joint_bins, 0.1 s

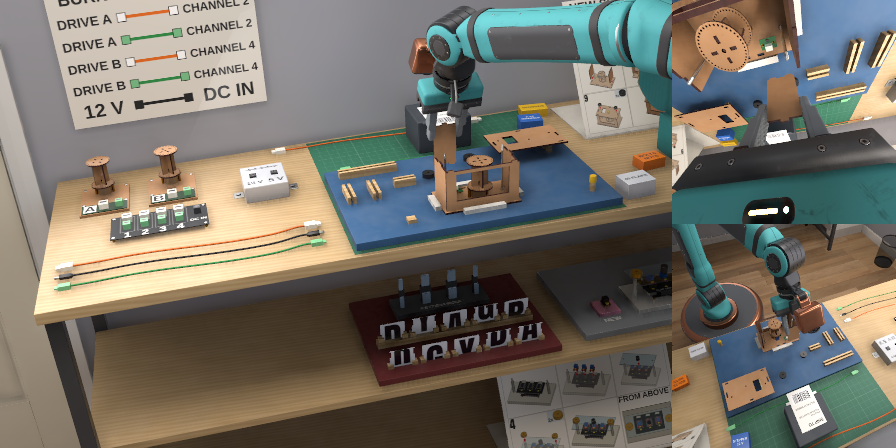R joints -46 1 101 -11 59 30, 559 461 139, 35 13 -93, -34 94 1, 43. Camera -995 382 808, 86 17 -48, 15 -99 -8

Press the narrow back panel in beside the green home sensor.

129 127 133 128 124 127 76
